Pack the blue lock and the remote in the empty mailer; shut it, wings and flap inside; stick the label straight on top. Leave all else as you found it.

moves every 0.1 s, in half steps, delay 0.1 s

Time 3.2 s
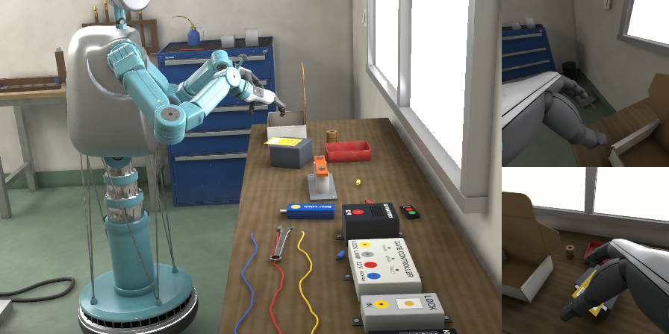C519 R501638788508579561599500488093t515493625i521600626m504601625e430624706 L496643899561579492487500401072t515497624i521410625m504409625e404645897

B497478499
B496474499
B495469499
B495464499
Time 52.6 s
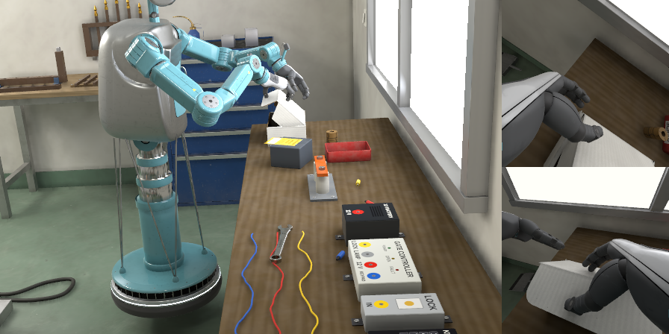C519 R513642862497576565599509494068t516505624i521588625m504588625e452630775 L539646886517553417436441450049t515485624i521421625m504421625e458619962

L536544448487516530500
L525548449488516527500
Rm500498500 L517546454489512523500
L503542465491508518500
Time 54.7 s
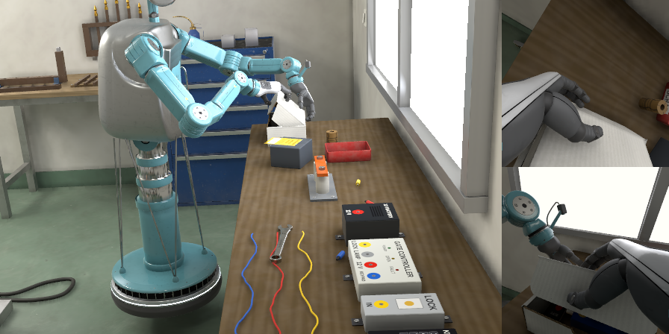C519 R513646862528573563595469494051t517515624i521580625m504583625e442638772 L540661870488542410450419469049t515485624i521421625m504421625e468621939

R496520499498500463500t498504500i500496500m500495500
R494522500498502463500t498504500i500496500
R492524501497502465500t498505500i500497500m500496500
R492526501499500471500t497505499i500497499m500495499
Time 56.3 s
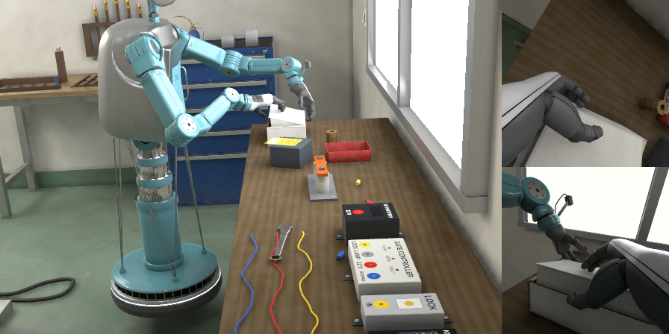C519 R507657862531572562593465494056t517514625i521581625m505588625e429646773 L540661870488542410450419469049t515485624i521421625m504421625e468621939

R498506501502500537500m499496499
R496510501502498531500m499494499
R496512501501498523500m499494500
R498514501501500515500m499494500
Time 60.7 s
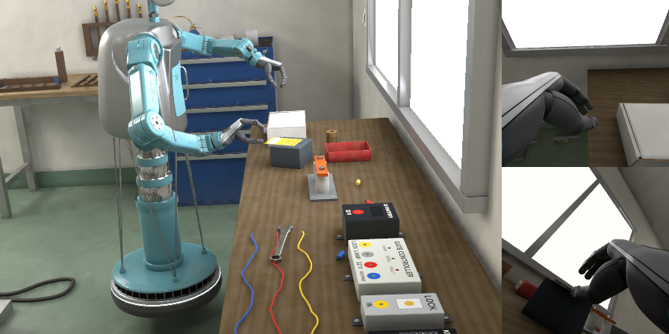C519 R496660789593533484530406485026t515527625i521567625m504568626e405636748 L516640913519579441405500470015t515468624i521439626m504439625e434606988

R530512490t500505500i500498500m500497500
R527504491t500507500i500495500m500494500
R523500492t500507500
R513500496t500506500i500495500m500494500
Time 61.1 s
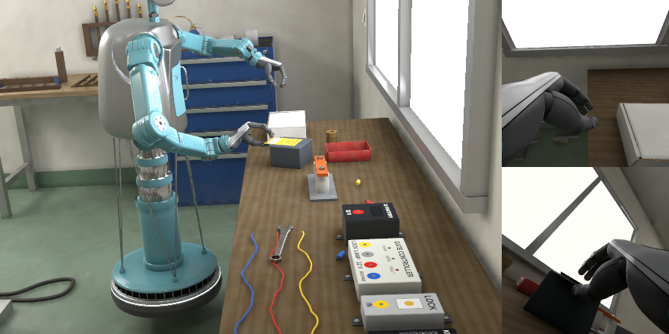C519 R503662787593533484530406485017t515532625i521564625m504564626e408637749 L516640913519579441405500470015t515468624i521439626m504439625e434606988

R506498498t500505500i500495500m500494500
Rt500505500i500495500m500494500
R498498501t500506500i500495500m500494500
Rt500506500i500495500m500494500
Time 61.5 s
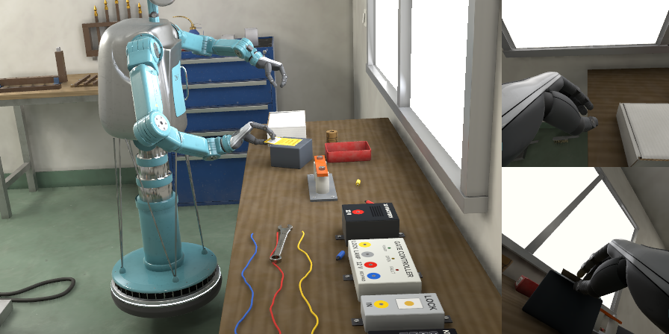C519 R504662786593533484531406485005t515538625i521559625m504557626e408637750 L516640913519579441405500470015t515468624i521439626m504439625e434606988

R498498501i500495500m500495500 L499500498
R498498501t500501499i500494500m500499499 L501500491501504502500
R498498501t500504498i500498499m500497498 L506502479501508502500
Rt500506498 L513504456500514506500
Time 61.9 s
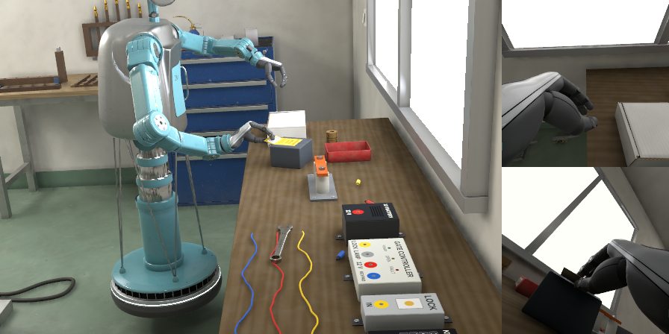C519 R503662787593533484531406485000t515540625i521553626m504554626e408637749 L517640912517579441404499472015t515468624i521439626m504439625e435606988

R498498501t500507498i500499499m500497499 L519506430499520511500
R498498501 L527506409498528513500
R498494501i500498499 L528508400499532515500e579514434
R500486500 L527506403498530513500e574506431
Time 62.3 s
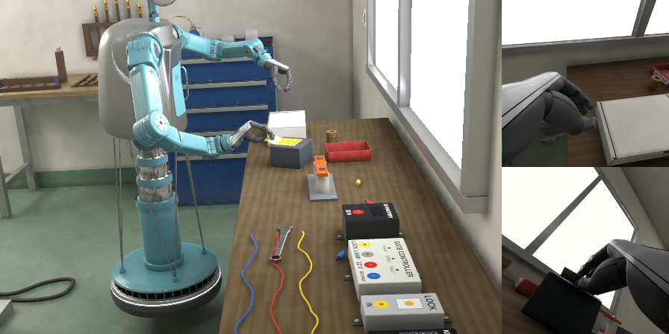C519 R503661787593533484531406485000t515541625i521554626m504554626e408637749 L521642895500579439401491488015t515468624i521439626m504439625e446611979

R502476499 L523504417497526511500
R504466499 L515504442498518507500
R506460498 L508502468499510504500
R507452496 L504500486
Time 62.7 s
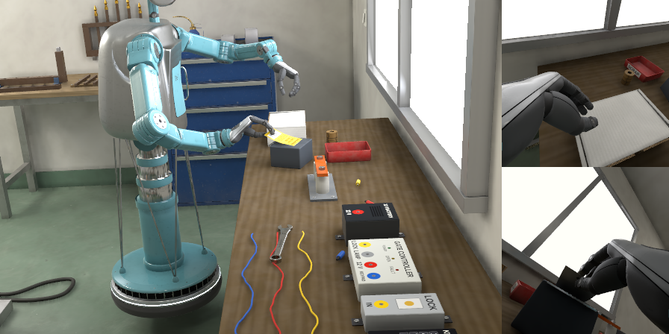C519 R504656786593533484531406485000t515542625i521554625m504553626e408635747 L524643880483578439402483505015t515468624i521439626m504439625e459612966

R509446497e508474480
R509442503500496500500
R509446514500492500500
R509456539499486498500
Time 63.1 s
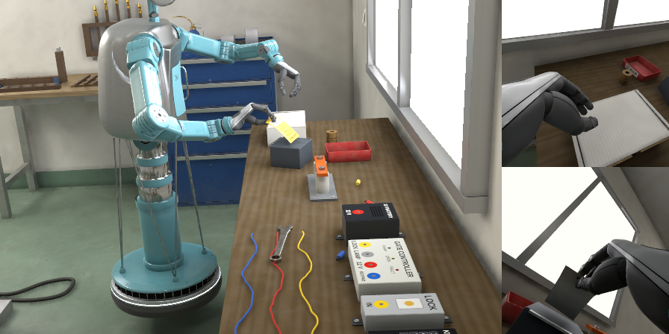C519 R506644787593533486531406486000t515542625i521554625m504553626e409630744 L524643879483578439402483506015t515468624i521439626m504439625e460612964

R507468567499482498500
R506482589500482500500
R504494602500482500500t501505499i499497499m500497499e530536539
R504500608500484500500e535542549
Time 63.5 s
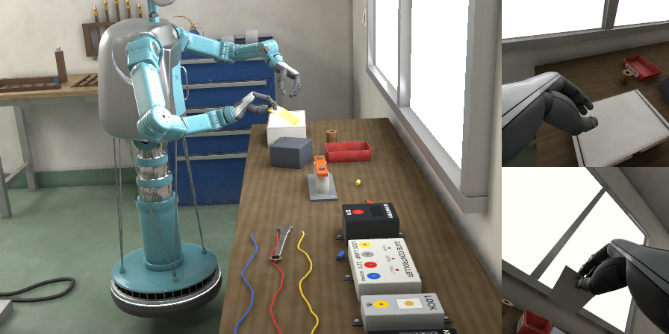C519 R507638803594533497533406490000t515542625i521554625m504553626e412632746 L524643879483578439402483506015t515468624i521439626m504439625e460612964

R506504608500486500500e534544558
R506506608500486500500e531542563
R504506608500486500500e532538565 L500500500
R504506608500486500500e533534569
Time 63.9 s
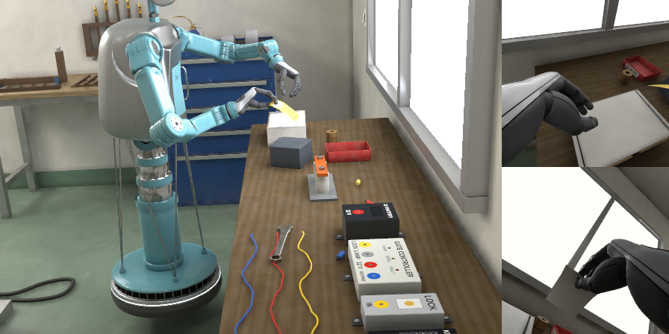C519 R509639826594533507533406493000t515542625i521555625m504553626e420641758 L524643879483578439402483506015t515468624i521439626m504439625e460612964

R506506608500486500500e531528570
R506504601500486500500e529522568
R504502594501488502500e525516563
R503502573501490502500
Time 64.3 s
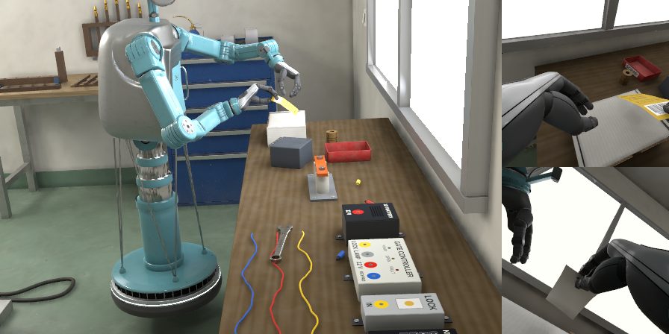C519 R510640849593533516534406496000t515542625i521555625m504553626e426648773 L524643879483578439402483506015t515468624i521439626m504439625e460612964

R502502550500492500500
R502500525
hold
R500500500
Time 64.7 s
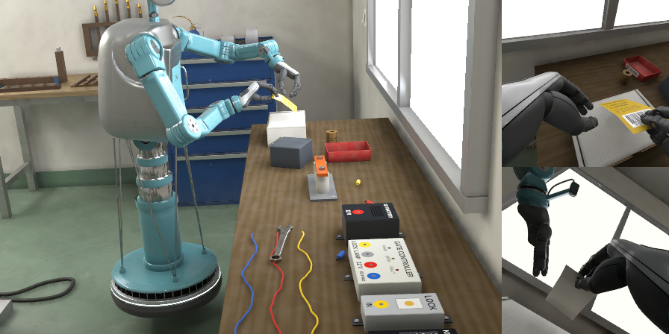C519 R510640859592533520534406498000t515542625i521555625m504553626e430650782 L524643879483578439402483506015t515468624i521439626m504439625e460612964

hold
R502502499
R510508499495496504500
R520518498489494506500
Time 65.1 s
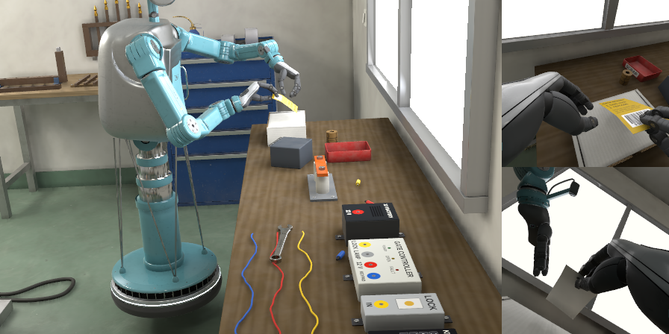C519 R510641859592533520534406498000t515542625i521555625m504553626e430650782 L524643879483578439402483506015t515468624i521439626m504439625e460612964

R523528499487492506500
R518534498489494506500
R506534500493496504500 L503504495
R496532501 L506510487
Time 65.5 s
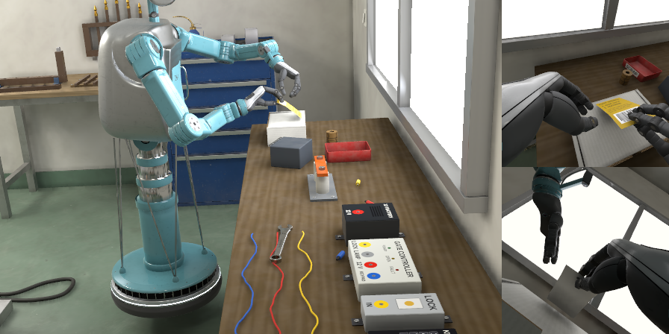C519 R515647859590539521538408508000t515542625i521555625m504553626e431648780 L524643879483578439402483506015t515468624i521439626m504439625e460612964

R490530501 L511518471
R487530500 L515526457
R487528500 L517532448
R489528499e498504501 L516532446
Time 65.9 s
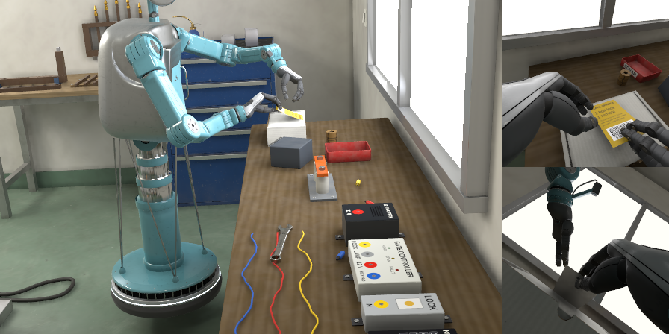C519 R512654859589540522539408508000t515542625i521555625m504553626e430649780 L527647872483577439402483506015t515468624i521439626m504439625e463614959

R492522501 L509524457
R496516499 L504516473
R496508501 L500508487
hold
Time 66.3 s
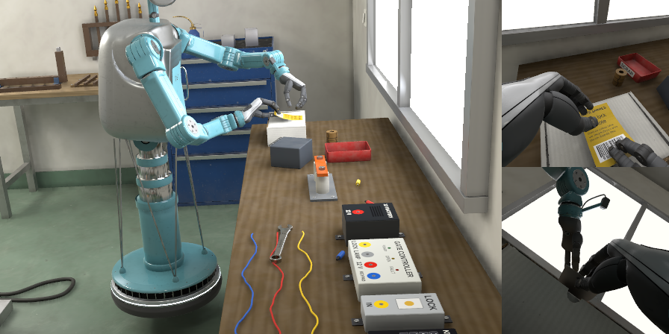C519 R511658859589540522539408508000t515542625i521555625m504553626e429650780 L529652864483578439402483506015t515468624i521439626m504439625e466617951

hold
hold
L500506494
L497516486
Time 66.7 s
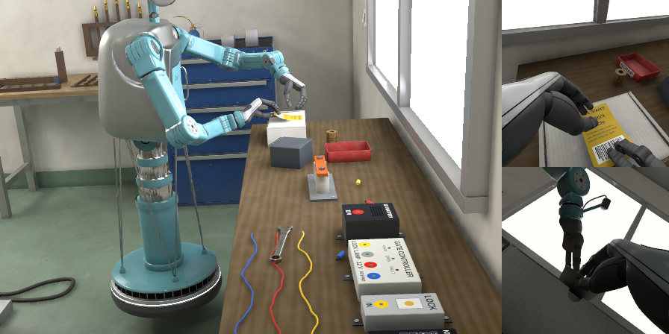C519 R511658859589540522539408508000t515542625i521555625m504553626e429650780 L529652863483578439402483506015t515468624i521439626m504439625e466617950

L498524480
L498528480
L497528484
L497526492
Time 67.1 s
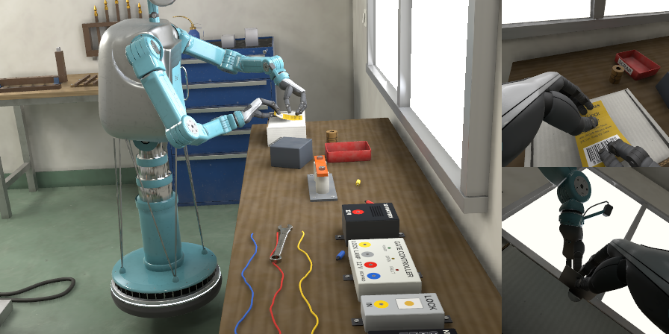C519 R511658859589540522539408508000t515542625i521555625m504553626e429650780 L528658859483577439402483506015t515468624i521439626m504439625e466620947

L499518496
Rt501504499i500498500 L497518497
Rt500501500i500499500m500499500 L496518499m499497502
Rt500499500i500501500m500501500 L496516499m499495503
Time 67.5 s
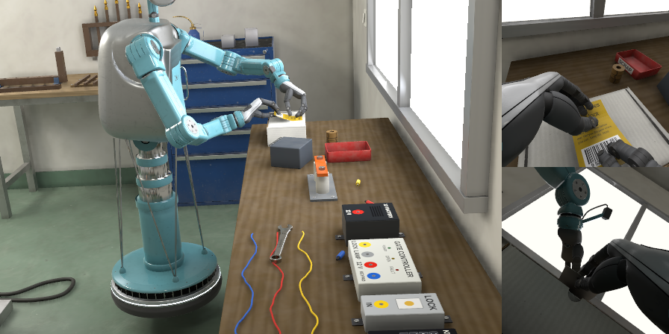C519 R511658859589540522539408508000t515542625i521555626m504553626e429650780 L529659859484577439401484506013t515468624i521439626m505442623e465621946

Rt500499500i500502500m500502500
Rt500498500i500503500m500503500 Lm499493504
Rt500497500i500503500m500503500
Rt500493500i500506500m500506500 Lm499492505
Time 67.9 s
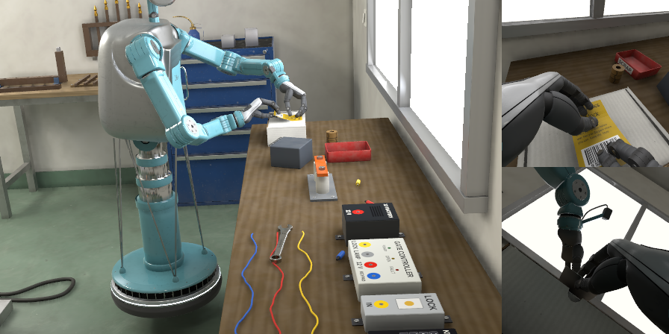C519 R511658859589540522539408508001t515540625i521557626m504555626e429650780 L529659859484577439401484506013t515468624i521439626m504442623e465621946

Rt500488499i500508500m500509499 Lm499491505
Rt500489498i500506500m500507499 Lm499490505
Rt500492498i500502500 Lm498489505
Lm498488505
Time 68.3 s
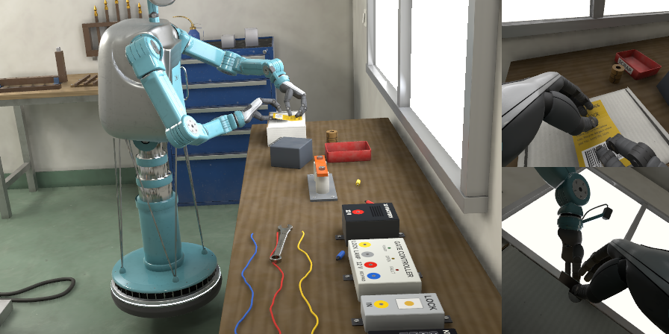C519 R511658859589539522538408508019t515529624i521564625m504563625e429650780 L529659859484577439401484506013t515468624i521439626m504442623e465621946

hold
Lm499487506
R497502499 Lm499486506
Rt499496501 Lm499485506
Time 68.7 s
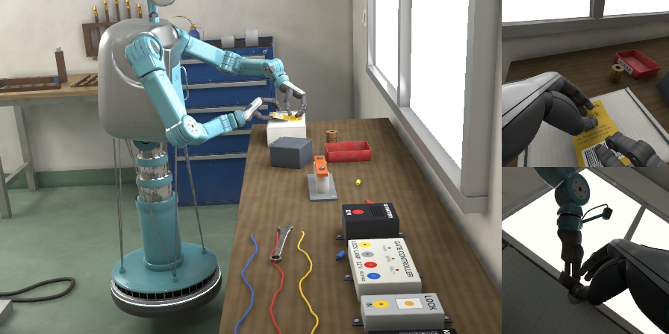C519 R511657859589539521538408508019t516529623i521564625m504564625e429650780 L529659858484577439401484506013t515468624i521439626m504442624e465621946

R499500498
R500498500t499498501 Lm499484506
R502498499t499499501
R502498499 Lm498483506
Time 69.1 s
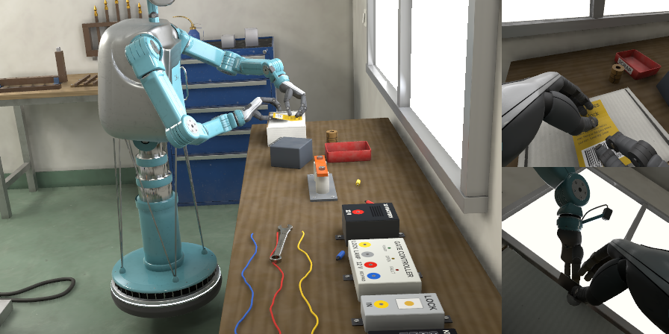C519 R511657859589540522539408508022t515527624i521564625m504564625e429650780 L529659859484577439401484506013t515468624i521439626m504441624e465621946

R502496499t500501501
Rt500502501 Lm498482507
R498498501t500503500
R494500500 Lm499481507
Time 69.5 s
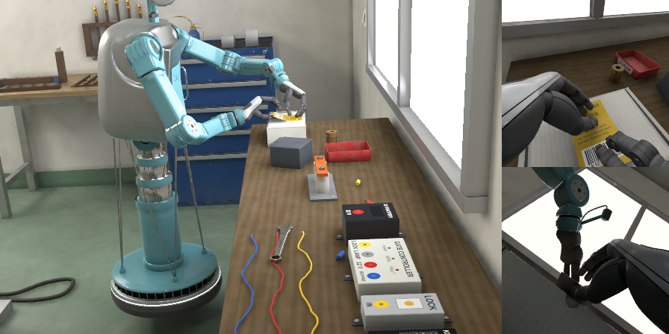C519 R511656859589540522539408508021t515528625i521564625m504564625e429650780 L528659859484577439401484506014t515468624i521439626m504440624e465621946

R492500501t500503500
R490498501 Lm499480507
R490498501t501503499 Lm499479507
Rt501501499
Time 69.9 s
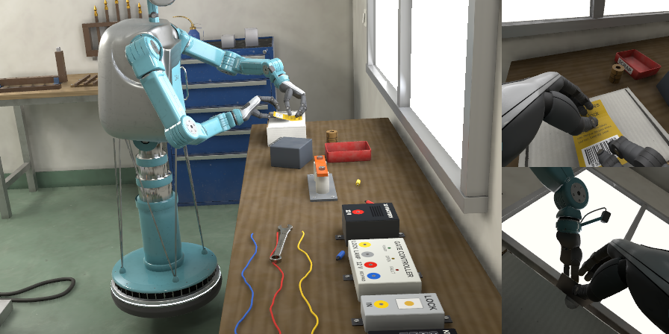C519 R509656859589539521538408509019t515530625i521564625m504564625e428650780 L528659859484577439401484506014t515468624i521439626m504440625e465621946

Lm498479506
R500502500t500499500
R497502499 Lm498478506
R494502500
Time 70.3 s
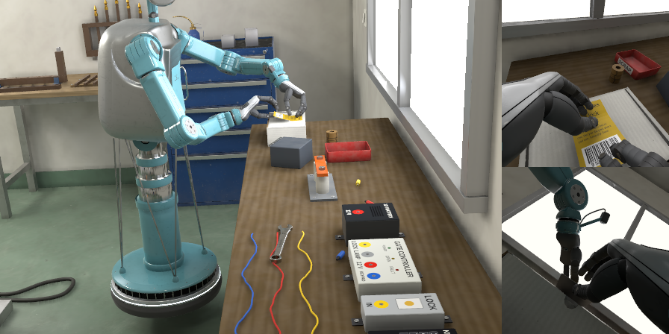C519 R508656859589539522539408508018t515531624i521564625m504564625e428650780 L528659859484577439401484506014t515468624i521439626m504440625e465621946

R488500502 Lm498478506
R482498502
R477494501 Lm498477506
R475494500
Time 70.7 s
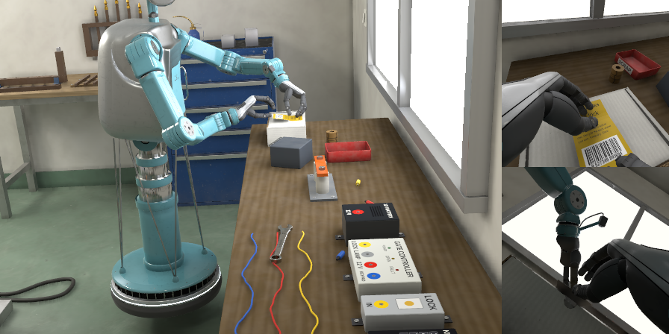C519 R505655860589539522539408509018t515530624i521564625m504564625e426651779 L528659859484577439401484506014t515468624i521439626m504439625e465621946

R477494499
R481494500 Lm499477506
hold
R498500501
